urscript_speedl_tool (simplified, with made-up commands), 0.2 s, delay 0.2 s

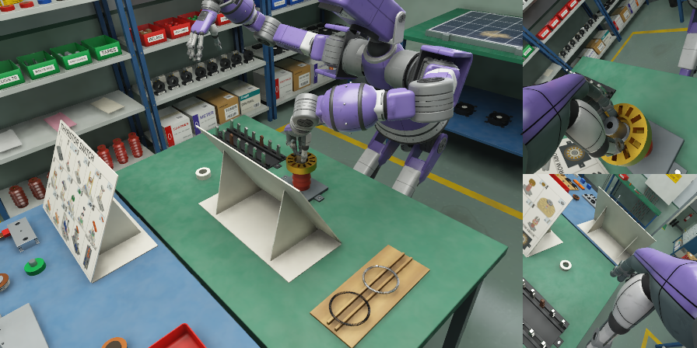R -219 457 1393, 0 100 0, -58 0 -82, 96, tips 15 -12 123, 21 106 124, 4 106 125, -13 107 122. L 72 663 1021, -1 100 -2, 21 -2 -98, 33, tips 15 -23 125, 24 -71 125, 6 -71 126, -10 -40 65. Base. Camera 794, -4 58 81, 100 7 0

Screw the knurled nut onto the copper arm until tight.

right: speedl(in_tool([0.000, 0.000, 0.000, 0.00, 0.00, 0.00]), a=5)
right: rq_move(0)
right: set_thumb([0.000, 0.000, 0.000])
right: set_index([0.000, 0.000, 0.000])
right: set_middle([0.000, 0.000, 0.000])
right: set_ring([0.000, 0.000, 0.000])
left: speedl(in_tool([0.002, -0.005, -0.002, -0.04, 0.01, -1.64]), a=5)
left: rq_move(168)
left: set_thumb([0.000, 0.000, 0.000])
left: set_index([0.000, 0.000, 0.000])
left: set_middle([0.000, 0.000, 0.000])
left: set_ring([0.000, 0.000, 0.000])
set_base([0.000, 0.000, 0.00])
